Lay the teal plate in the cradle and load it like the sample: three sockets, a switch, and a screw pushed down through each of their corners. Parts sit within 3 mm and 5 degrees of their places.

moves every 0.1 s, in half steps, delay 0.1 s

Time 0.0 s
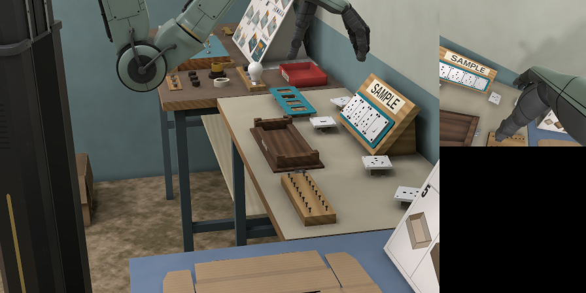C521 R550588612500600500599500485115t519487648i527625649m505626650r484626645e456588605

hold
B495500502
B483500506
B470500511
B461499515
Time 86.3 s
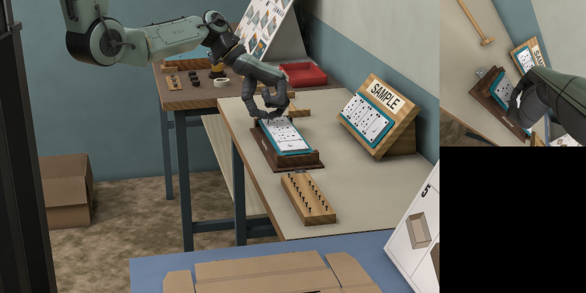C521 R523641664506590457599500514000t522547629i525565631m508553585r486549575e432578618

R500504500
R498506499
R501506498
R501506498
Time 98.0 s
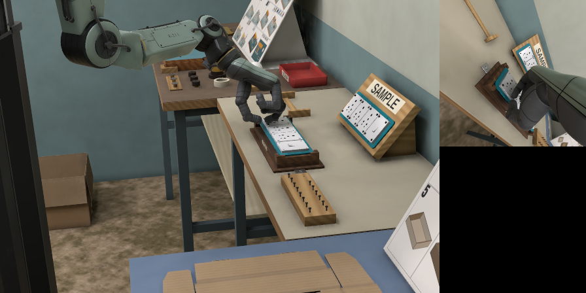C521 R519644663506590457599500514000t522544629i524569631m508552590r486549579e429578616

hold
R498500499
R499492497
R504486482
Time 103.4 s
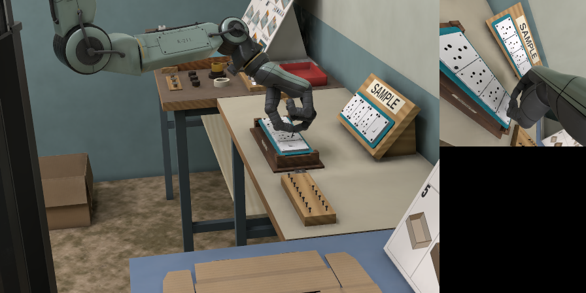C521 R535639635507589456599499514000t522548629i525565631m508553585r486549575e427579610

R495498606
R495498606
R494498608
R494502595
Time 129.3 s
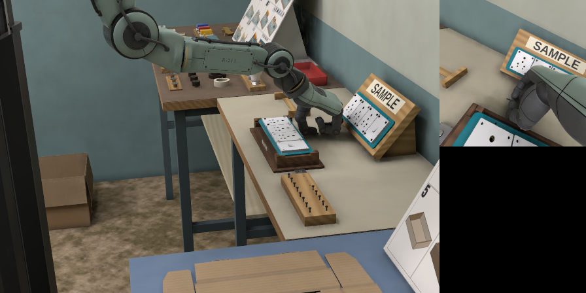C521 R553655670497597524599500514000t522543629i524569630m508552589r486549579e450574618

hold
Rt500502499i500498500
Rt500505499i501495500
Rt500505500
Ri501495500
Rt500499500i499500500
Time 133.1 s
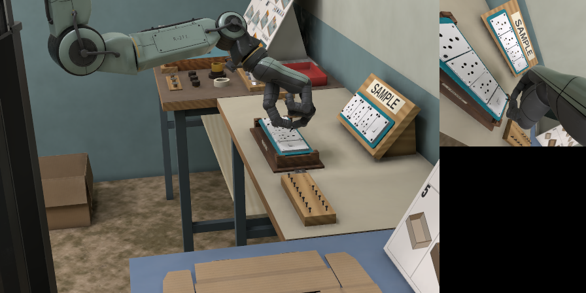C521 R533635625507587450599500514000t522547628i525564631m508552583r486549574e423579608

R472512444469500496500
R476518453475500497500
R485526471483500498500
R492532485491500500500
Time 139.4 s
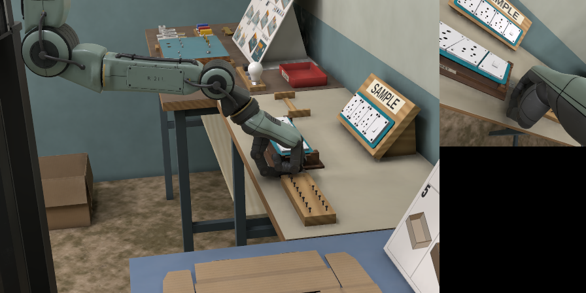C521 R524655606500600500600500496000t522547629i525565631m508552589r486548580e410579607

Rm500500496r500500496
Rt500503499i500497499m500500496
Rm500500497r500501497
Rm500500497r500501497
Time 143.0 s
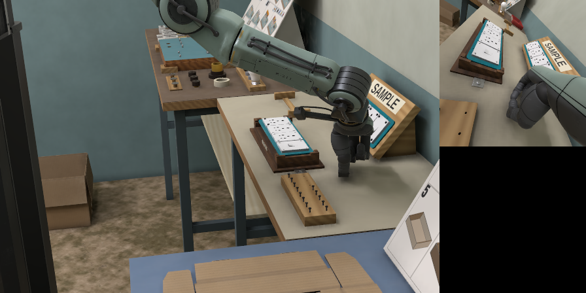C521 R559655607500600501528499596000t522547629i525564631m508552583r486549573e482557593

Rt500501499i500499499
Rt500499500i500501500
hold
Rt500499500
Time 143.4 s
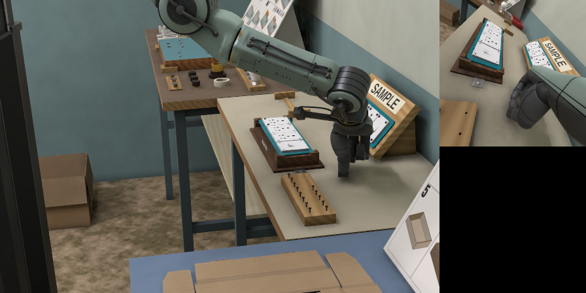C521 R559655607500600501529499596000t522546629i525565631m508552583r486549573e482558593

Rt500497500i499504500m500500503r500500502
Rr500499504
Rr500499505
Rm500500503
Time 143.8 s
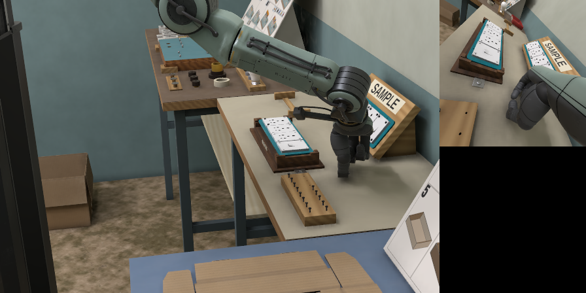C521 R559655607500600501529499596000t522544629i524569631m508552585r486549577e482558593

Rr500500502
Rm500500503
R500494500
R500488500
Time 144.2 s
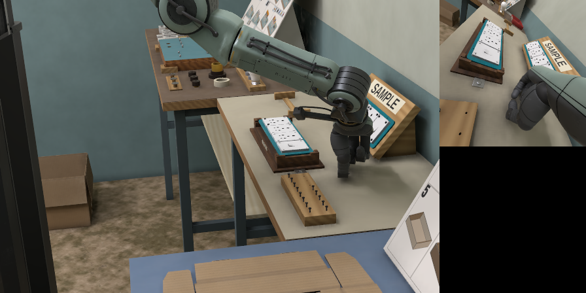C521 R559655607500600501529499596000t522543629i524569631m508552588r486548579e482558593

R499482502500510500500
R499476502499526502500
R496476500501540503500
R496480500503554504500
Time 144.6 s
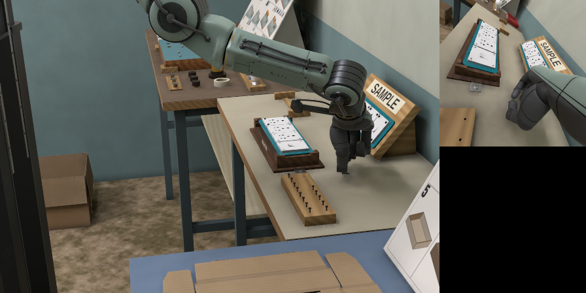C521 R559650607499600500541500591000t522543629i524569631m508552589r486548579e471565595

R496488500505564504500
R495492502505566504500
R496494500503566504500
R496496500504564502500
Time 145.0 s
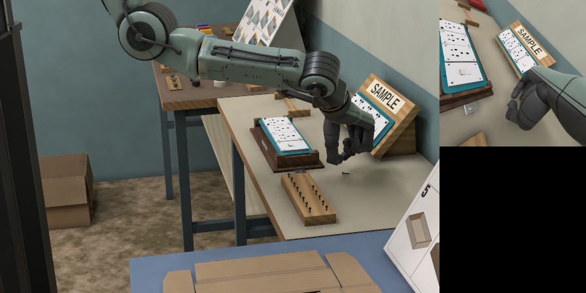C521 R558648607497600504574500567000t522543629i524569631m508552589r486548579e459571598

R495498502504560502500
R496498500502556501500
R496498500502554501500
R496500500503552499500
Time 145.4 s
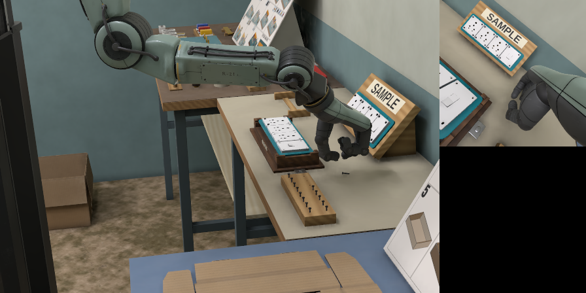C521 R557647608497600508596500527000t522543629i524569631m508552589r486548579e447575602

R497500501503550499500
R497500501503548499500
R495502502503546499500
R495500502503546499500
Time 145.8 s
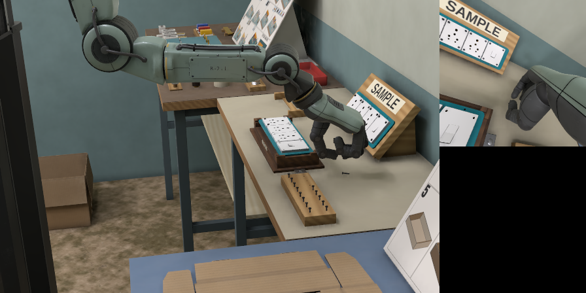C521 R556647608502599511599500485000t522543629i524569631m508552589r486548579e440577606

R496500500503548499500
R496500500503548499500
R495502502503548499500
R496502503503550499500
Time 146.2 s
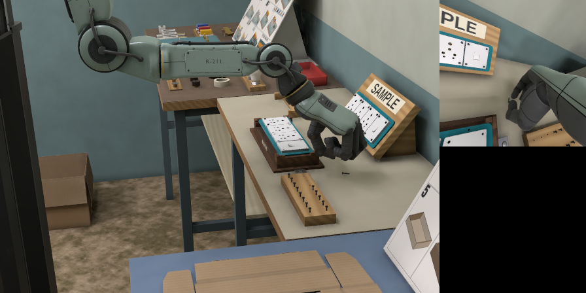C521 R556647608506599512589500455000t522543629i524569631m508552589r486548579e438578607

R496500503504552497500
R496500503504554497500
R494504504501558498500
R494504504501562498500
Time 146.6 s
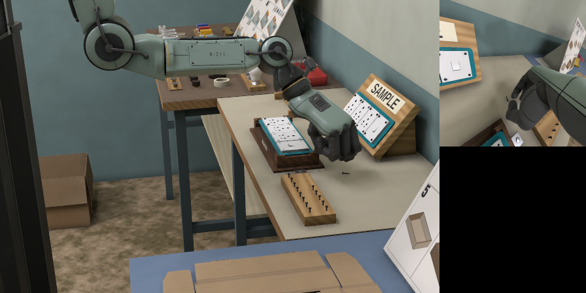C521 R555647608513598511565500424000t522543629i524569631m508552589r486548579e440577610

R494504504502564496500
R496504505502566496500
R496506505501566498500
R496508505501566498500
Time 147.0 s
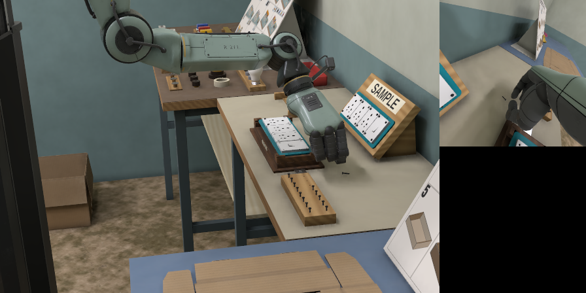C521 R554648609521598503516500401000t522543629i524569631m508552589r486548579e453573616

R496514505501560498500
R496520505501550498500
R497516501500534500500
hold
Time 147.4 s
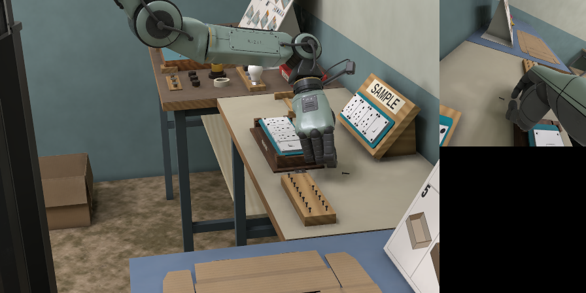C521 R553650609524597495477500403000t522543629i524569631m508552589r486548579e464568620

R498500499
hold
hold
R508504497500492500500
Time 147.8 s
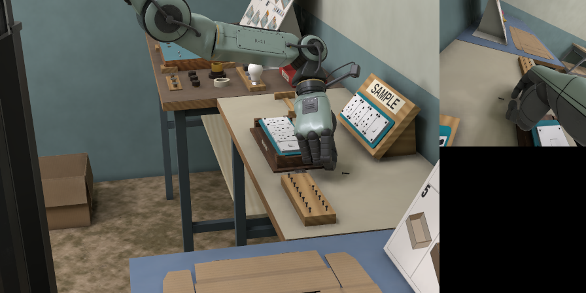C521 R553651609523597493471500404000t522543629i524569631m508552589r486548579e467567620

R517508493500480500500
R520510490500476500500
R518512491500478500500
R512512495500484500500
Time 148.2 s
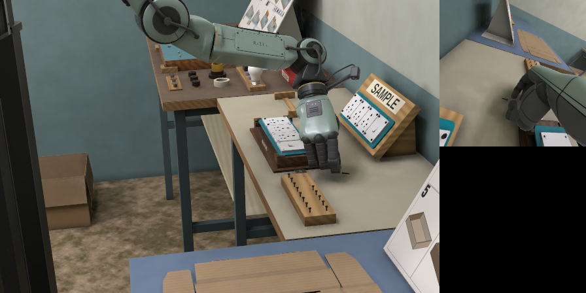C521 R556653607523597497485500401000t522543629i524569631m508552589r486548579e466568619

R505512498
R503508499
hold
Rt501500500
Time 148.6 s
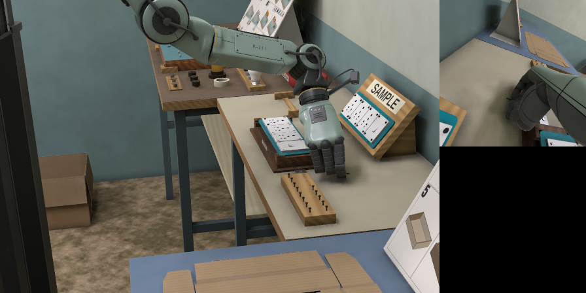C521 R557655607523597498490500401000t522543629i524569631m508552589r486548579e466567619

hold
Rt500501500i500498500
Rt500504500i501495500
Rt500505500i501494500
Rt500504500i501495499
Rt500499500i500499499
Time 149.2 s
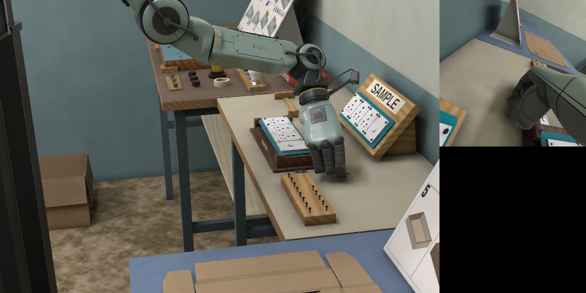C521 R557655607524597498490500401000t522546629i525565631m508552589r486548579e466567619

Rt500501498i500497498m500500499r500500499
Rm500500497r500500497
Rt500503499m500500496r500500496
Rm500500496
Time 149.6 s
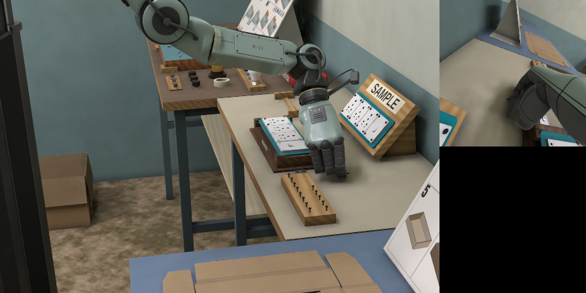C521 R557655607523597498490500401000t522546629i525564631m508552588r486548578e466567619

Rt501503499m500500497r500501497
hold
R500496500
R500490500
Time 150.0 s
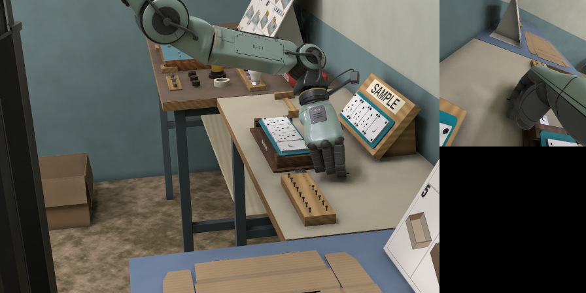C521 R557655607524597498490500401000t522546629i525564631m508552583r486549574e466568619

R498486499
R498484499
R500484500
R500486500
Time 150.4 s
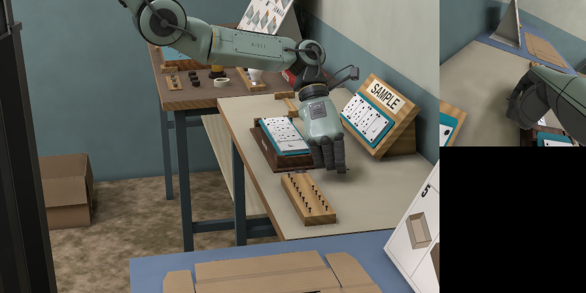C521 R557652607524597498490500401000t522546629i525564631m508552583r486549574e464568618

R500490500
hold
hold
R499482502499480511500
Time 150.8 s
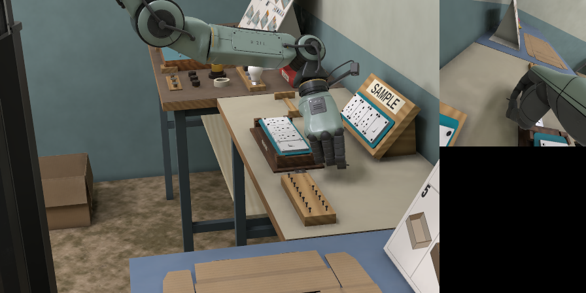C521 R557650607523597498490500401000t522546629i525564631m508552583r486549574e464569618

R496466505498460521500
R491468505498448528500
R491480505496442531500
R494486508490440533500
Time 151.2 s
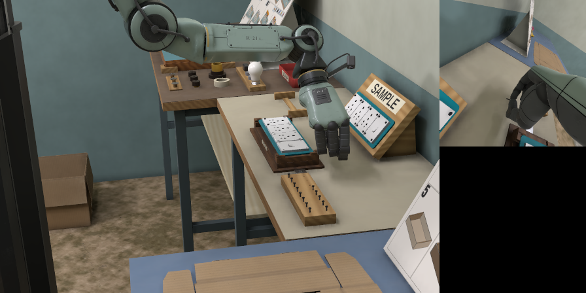C521 R556645608510599501515499401000t522546629i525564631m508552583r486549574e460571616

R492488512486438533500
R491490513482434531500
R489492514479434530500
R486494515474434525500
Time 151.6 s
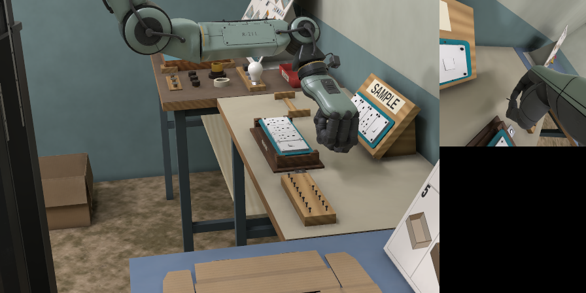C521 R553642610484598487564500423000t522546629i525564631m508552583r486549574e456572616

R484494514472434522500
R484498514469436518500
R482500514466436515500
R480504514466436510500
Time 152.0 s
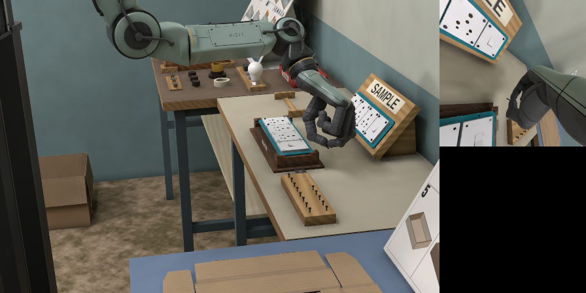C521 R550641611482590460591500458000t522546629i525564631m508552583r486549574e450574616

R478508514466436506500
R481516511470446501500
R485524508478458500500
R492520507487476498500
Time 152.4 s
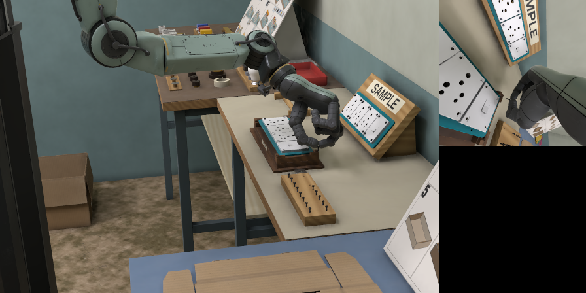C521 R546642613504574433600500507000t522546629i525564631m508552583r486549574e436578613

R496508507496492498500
R499500506
R499498506502500501500
R499498506
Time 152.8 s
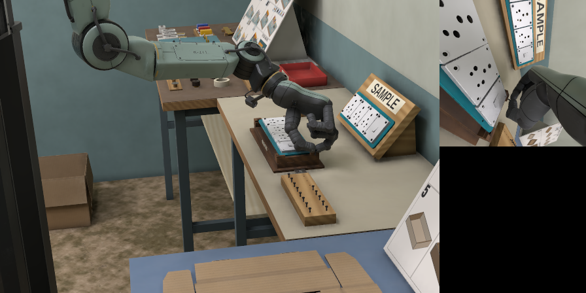C521 R546644615510572431599500514000t522546629i525564631m508552583r486549574e434578613

R499498506502500501500
R499498502511500501500
R500498500521500503500
R499500497527500504500
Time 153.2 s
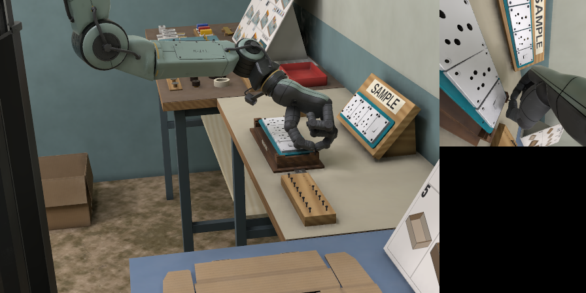C521 R545644616509576435599500514000t522546629i525564631m508552583r486549574e433578612

R502498496530500503500
R500498496530500503500
R501498498525500503500
R501500498515500501500
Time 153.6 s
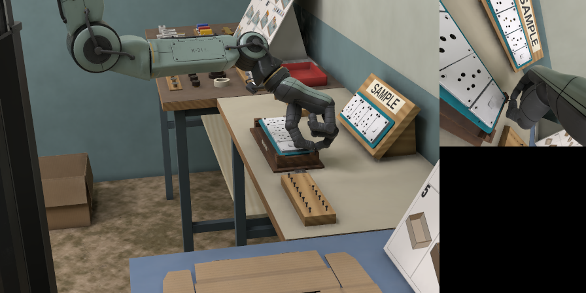C521 R545644616507587451599500514000t522546629i525564631m508552583r486549574e431579610

hold
hold
hold
R500498500
R499496497
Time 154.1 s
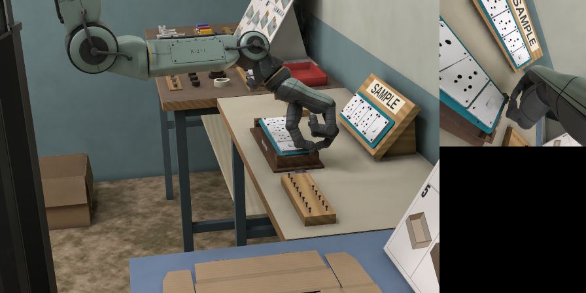C521 R545644616507590457599500514000t522546629i525564631m508552583r486549574e430579609

R500492496
R499486497
R500482500
R500482500
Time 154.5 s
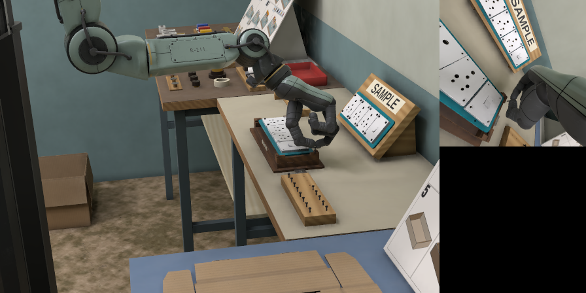C521 R545642616507590457599500514000t522546629i525564631m508552583r486549574e430579609

R500488500
hold
hold
R488496525
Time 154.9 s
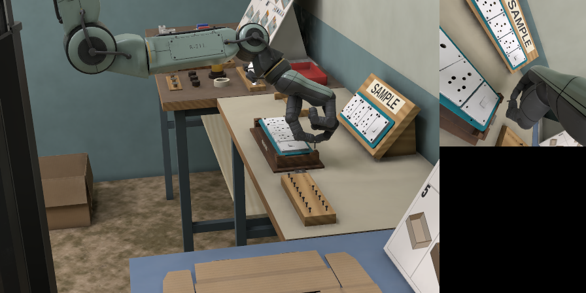C521 R545640616507590457599500514000t522546629i525564631m508552583r486549574e430579609

R474494554
R465494572499500502500
R462498577
R464500578
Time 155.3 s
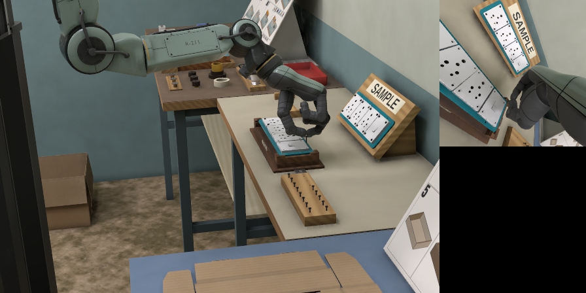C521 R539638628506590456599500514000t522546629i525564631m508552583r486549574e428579610

R464500578502500501500
R464500578
R461500579
R461500579
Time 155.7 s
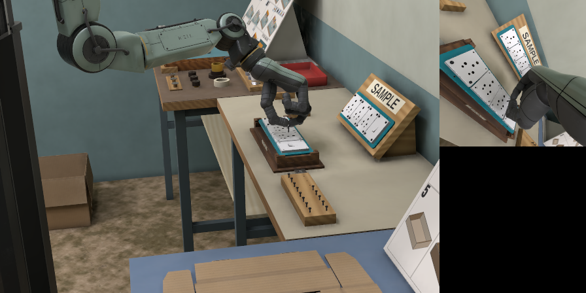C521 R531638645507590457599500514000t522546629i525564631m508552583r486549574e428579612

R464502574
R475506555
R486512533
R493510514
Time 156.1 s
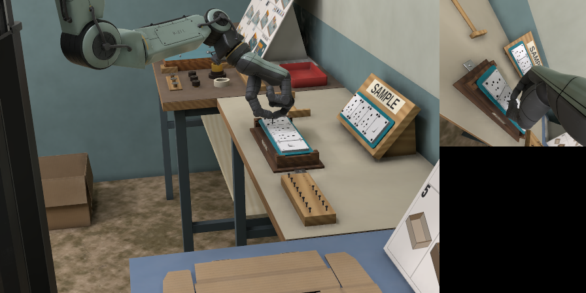C521 R525639659507590456599500514000t522546629i525564631m508552583r486549574e430578616

hold
hold
R499500502
R498502504
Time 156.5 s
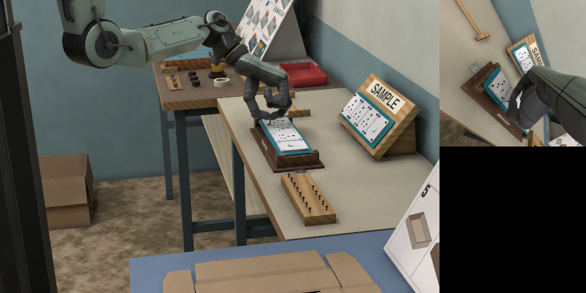C521 R524640660506590457599500514000t522546629i525564631m508552583r486549574e430578616

R499504502
R501504498
R502504496
R501504498
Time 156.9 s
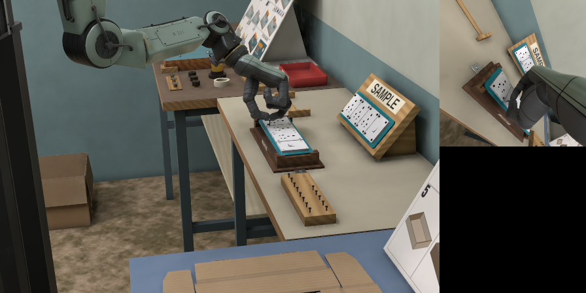C521 R524641660506590457599500514000t522546629i525564631m508552583r486549574e430578616

R500504500
R502504501
R500506500
R499506502
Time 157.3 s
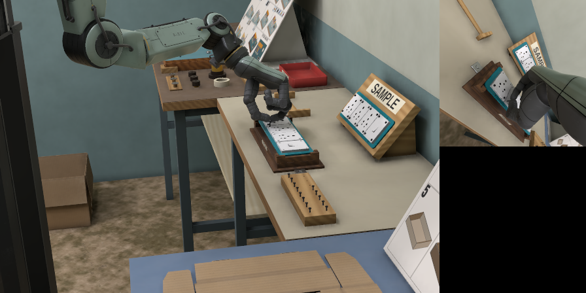C521 R524642660506590457599500514000t522546629i525564631m508552583r486549574e430578616

R497506501
R500504500
R500504500
hold
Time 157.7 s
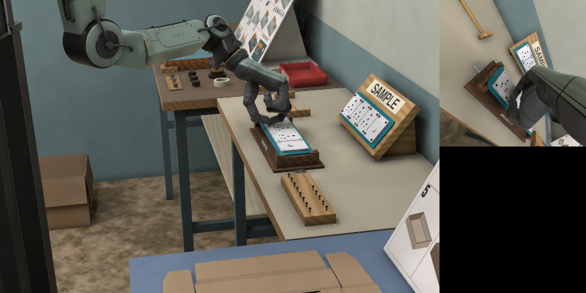C521 R524643660506590457599500514000t522546629i525564631m508552583r486549574e430578616

hold
hold
Rt500501499i500499500
Rt499500500i500499500
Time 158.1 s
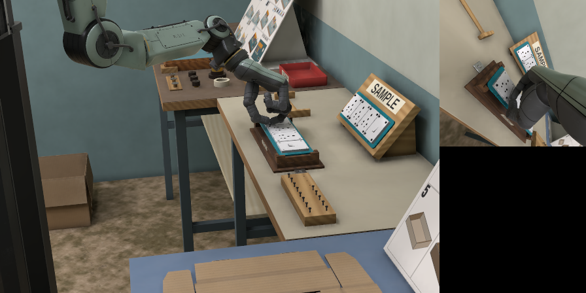C521 R524643660506590457599500514000t522546629i525564631m508552583r486549574e430578617

Rt500499500i500501500
hold
Rt500497500i499505500m500500502r500500502
Ri499505500m500500503r500499504
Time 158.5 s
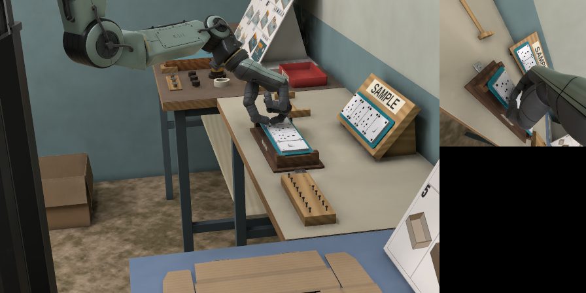C521 R524643660506590457599500514000t522545629i525565631m508552583r486549574e430578617

Rt500499500r500499504
Rm499500503r500499503
R500494500r500500502
R500486500m500500503
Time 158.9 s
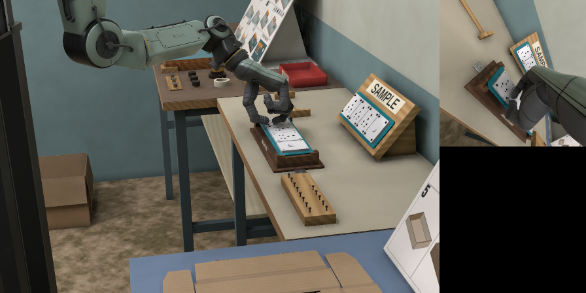C521 R524643660506590457599500514000t522543629i524569631m508552587r486548578e430578617

R496486498r500500501
R490492497
R485496499
R481500497
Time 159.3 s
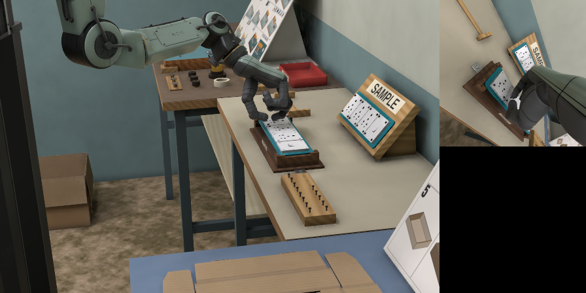C521 R522641660506590457599500514000t522543629i524569631m508552589r486548579e429578615

R484508497
R494516499
R500516500
R502514501
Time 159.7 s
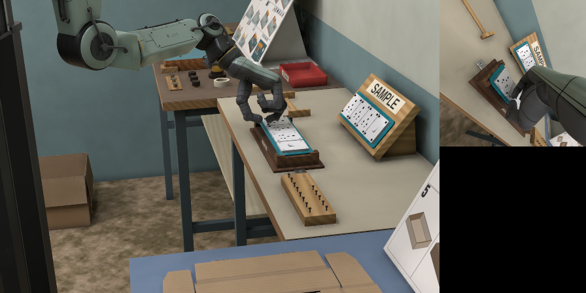C521 R520643659506590457599500514000t522543629i524569631m508552590r486548579e428579615

R500508500
hold
R499500497
R501492498
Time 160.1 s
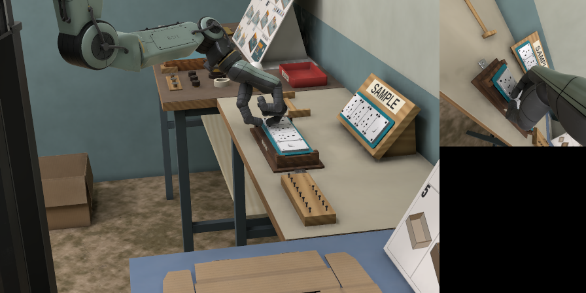C521 R520644660506590457599500514000t522543629i524569630m508552590r486548579e428579615

R504486482
R511484454
R517488424
R520496405
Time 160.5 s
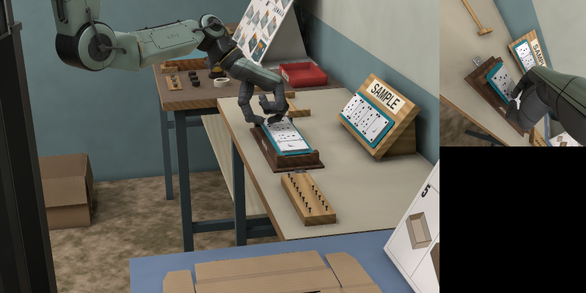C521 R522641653506590457599500514000t522543629i524569631m508552590r486548579e425579611

R522500395
R525500394
R525500394
R523502393
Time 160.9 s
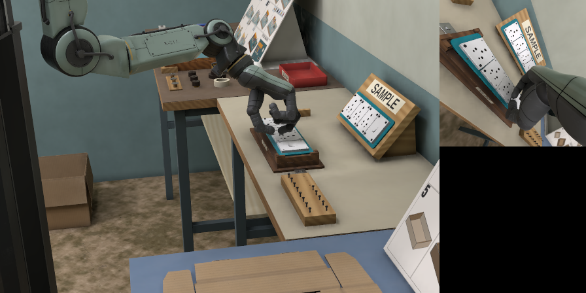C521 R526641633505590458599501514000t522543629i524569631m508552590r486548579e420579606

R523502393
R523502393
R525500394
R525500394
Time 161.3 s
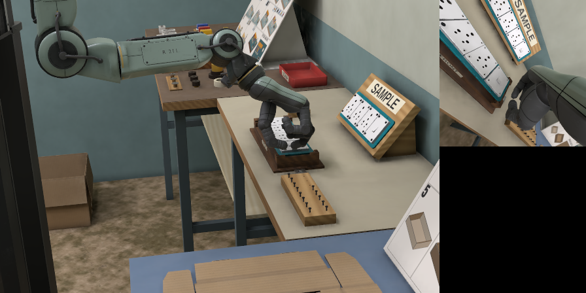C521 R532642607505590458599501514000t522543629i524569631m508552590r486548579e416579606

R525502394496500498500
R525502394
R522506406
R518512426
